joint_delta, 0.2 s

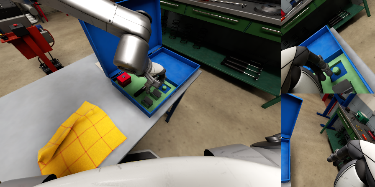R joints 12 113 22 86 -70 86 -172, 467 -488 1217, 0 0 -100, 100 0 0, 104, tips 9 -10 133, 25 112 135, 7 113 135, -11 113 131. L joints 114 34 -93 119 -110 47 -108, 418 -115 903, 0 0 -100, -64 77 0, 58, tips 13 -14 134, 26 -87 136, 7 -88 136, -11 -44 71. Torso joints 582. Base. Head -8 54. Camera 127 -13 1271, 58 -8 -81, -14 -99 0

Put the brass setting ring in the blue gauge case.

R499502500499502499499500t500500500i500500500 L527561495536529516522501t500500500i500500500m500500500r500500500 T499 B500500500 E499499
